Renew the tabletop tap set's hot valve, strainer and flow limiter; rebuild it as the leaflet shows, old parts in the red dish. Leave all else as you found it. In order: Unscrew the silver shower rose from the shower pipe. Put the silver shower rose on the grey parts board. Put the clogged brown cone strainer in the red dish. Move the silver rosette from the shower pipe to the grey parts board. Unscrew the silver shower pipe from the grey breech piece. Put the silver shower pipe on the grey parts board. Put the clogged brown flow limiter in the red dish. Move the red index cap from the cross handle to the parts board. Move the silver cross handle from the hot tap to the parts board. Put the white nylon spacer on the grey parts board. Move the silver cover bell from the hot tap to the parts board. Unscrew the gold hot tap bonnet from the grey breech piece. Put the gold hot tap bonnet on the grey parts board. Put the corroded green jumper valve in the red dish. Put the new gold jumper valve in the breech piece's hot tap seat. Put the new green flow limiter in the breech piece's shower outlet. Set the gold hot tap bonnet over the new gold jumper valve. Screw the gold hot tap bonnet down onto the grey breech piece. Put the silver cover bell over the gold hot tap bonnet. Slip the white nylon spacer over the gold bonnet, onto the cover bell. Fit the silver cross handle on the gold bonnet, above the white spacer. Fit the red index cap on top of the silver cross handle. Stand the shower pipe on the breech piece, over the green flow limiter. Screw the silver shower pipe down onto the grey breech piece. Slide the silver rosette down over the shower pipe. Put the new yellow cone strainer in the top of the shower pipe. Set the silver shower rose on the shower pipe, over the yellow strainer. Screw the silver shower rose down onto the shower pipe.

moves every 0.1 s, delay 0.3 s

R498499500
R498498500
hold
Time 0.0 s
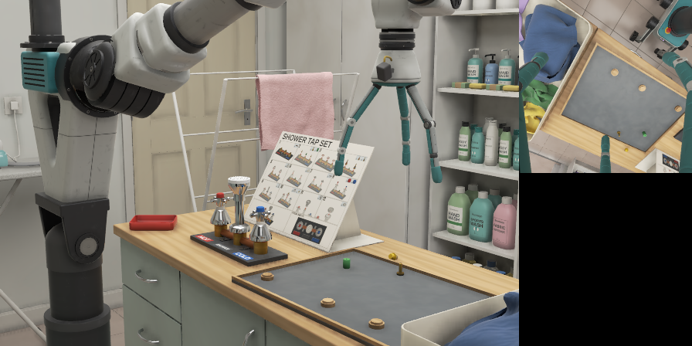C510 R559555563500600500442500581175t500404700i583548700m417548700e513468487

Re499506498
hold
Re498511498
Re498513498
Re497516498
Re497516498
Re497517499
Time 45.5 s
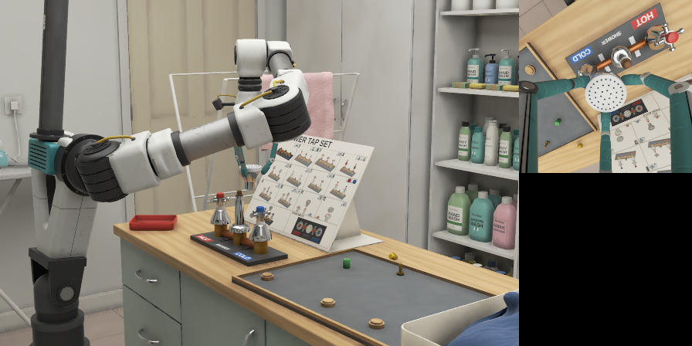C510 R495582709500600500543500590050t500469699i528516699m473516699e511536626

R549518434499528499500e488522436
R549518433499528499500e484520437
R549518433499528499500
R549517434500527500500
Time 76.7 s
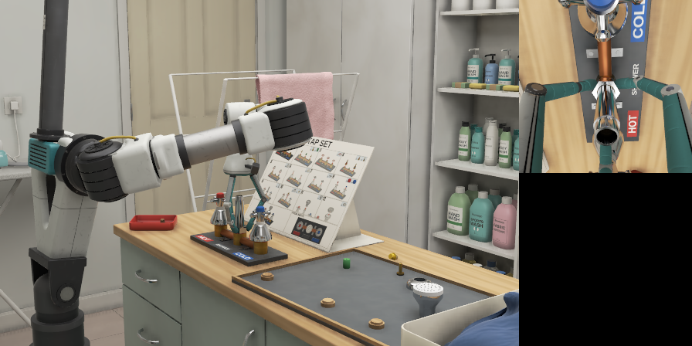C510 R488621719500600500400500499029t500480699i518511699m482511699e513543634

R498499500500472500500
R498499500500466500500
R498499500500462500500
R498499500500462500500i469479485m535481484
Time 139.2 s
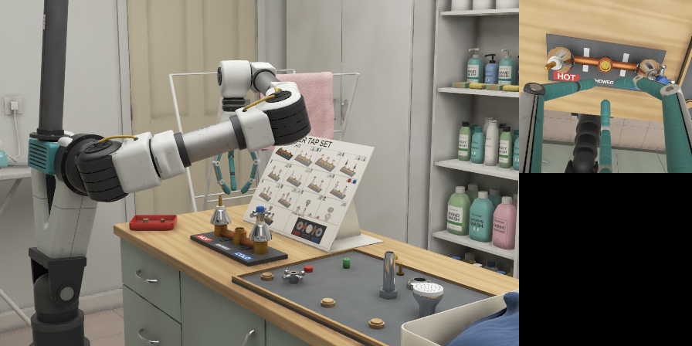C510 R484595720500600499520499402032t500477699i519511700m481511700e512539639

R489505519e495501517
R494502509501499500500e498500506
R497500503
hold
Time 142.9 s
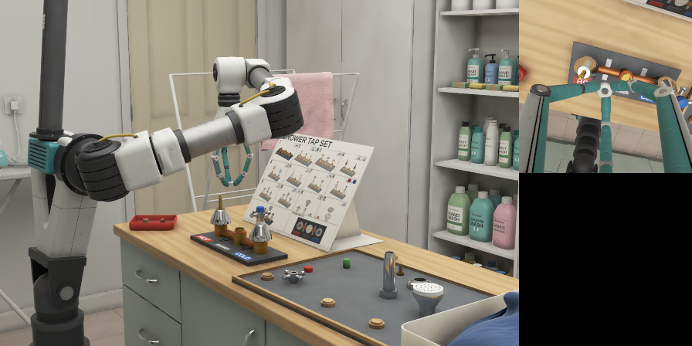C510 R483593729500600501530501404015t500485699i511507699m489507699e510538648

R547500439e501512432
R547504438
R547510438
R547521438
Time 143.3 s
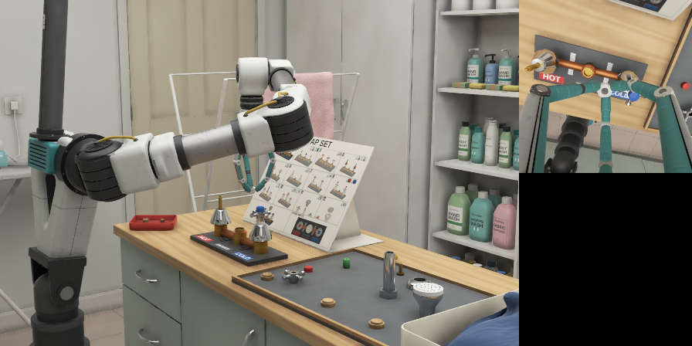C510 R498593710500600501530501404015t500485699i511507699m488507699e513542627

R547531438i481486491m519486491
R547538438
R547542438
R547543438e481522447
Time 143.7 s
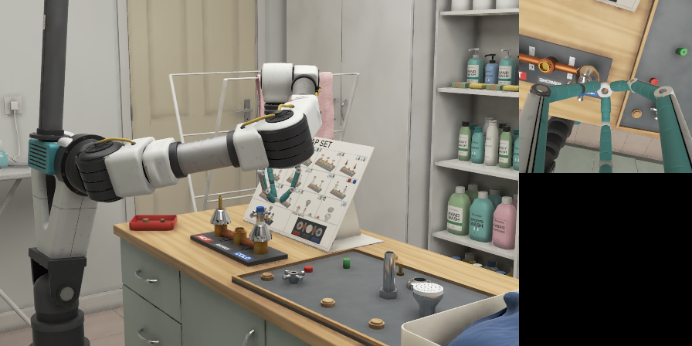C510 R513597690500600501530501404015t500485699i511507699m488507699e512547607

R547544439
R543543443
R538541449
R529534461
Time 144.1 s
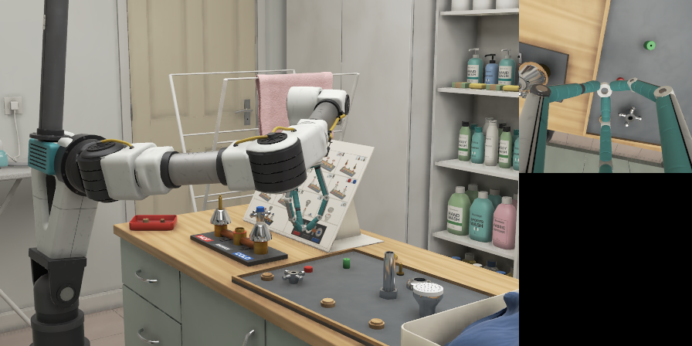C510 R528610671499600500530501404015t500485699i511507699m489507699e507555589

R520525472
R511514485
hold
R501501498t500515495m518485491
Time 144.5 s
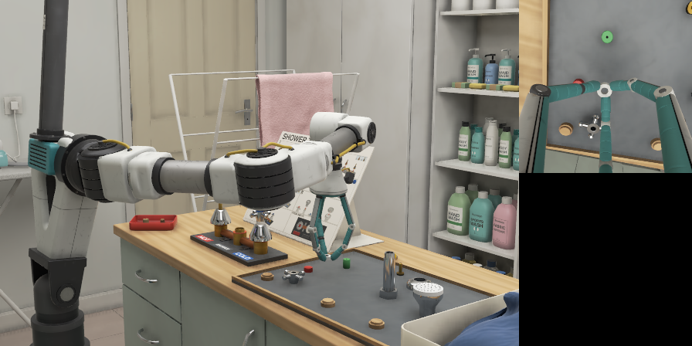C510 R540623655499600500530501404015t500485699i511507699m489507699e501561577

hold
hold
hold
hold
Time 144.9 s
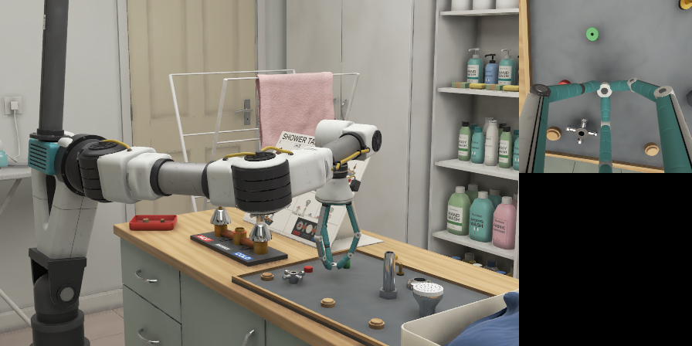C510 R542626652500600500530500404015t500485699i511506699m488507699e500562575

hold
hold
R499498501
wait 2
R499502501
R498507500
R498512500
R498513500
R498511500i482486491
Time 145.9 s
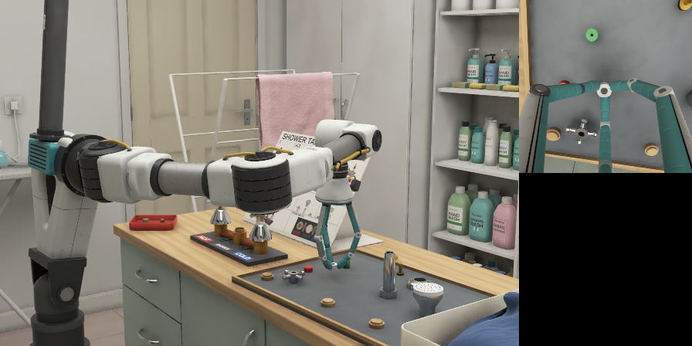C510 R543626653500600500530500404015t500485699i511506699m488506699e500562575

R498508500t500512496i486489494m514490494
Rt500504499i495496498m505496498
Rt500499500i500501500m499500500
R499500500t500499500i501501500m499501500
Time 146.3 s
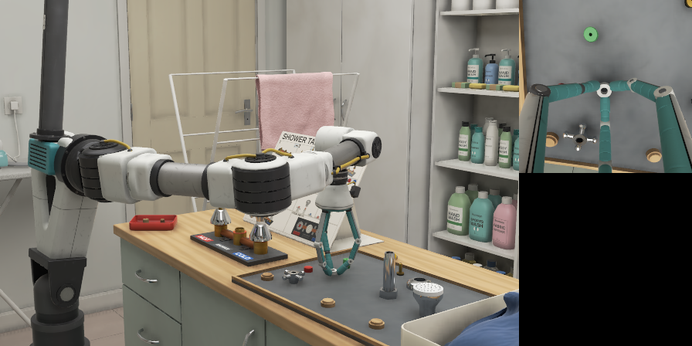C510 R542630653500600500530500404015t500485699i511506699m488506699e500563575

Rt500499500i501501500m498501500
Rt500498500i502501500
Rt500495500i506504500m494504500
Rt500495500i508505500m493505500
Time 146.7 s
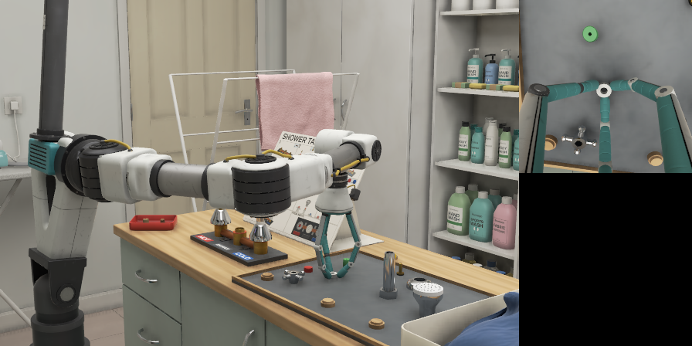C510 R542631653500600500530500404019t500482699i512507699m486507699e500563574

Rt500497500i509505500m493505500
hold
Ri504502501m497502501
R498497501t500507498i491495498m509495498
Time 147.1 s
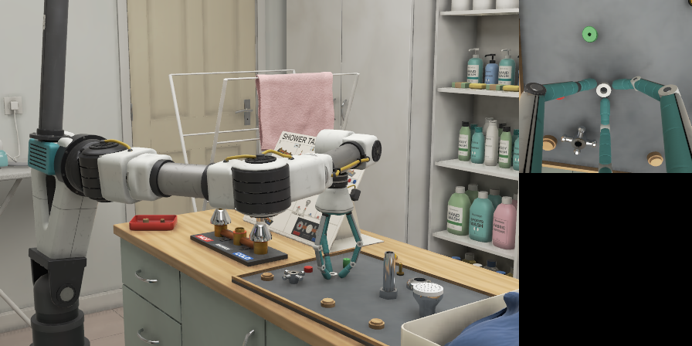C510 R543631653500600500530500404029t500477699i517510699m482510699e500563574

R498493501t500518494i475486492m524486492
R498485501t500529489i462478483m537479483
R499474500t500492503i508505503m492505503
R497459503t500483505i517510505m482510505
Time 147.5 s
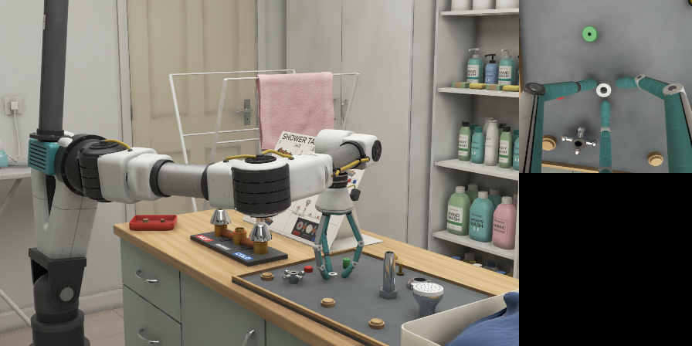C510 R543631653500600500530500404025t500481698i517510698m483510698e500563574

R493444508t500474505i526515505m474514505e505484509
R484435519t500481501i519511501m481510501
R473432533t500488499i511506499m489506499
R462439546
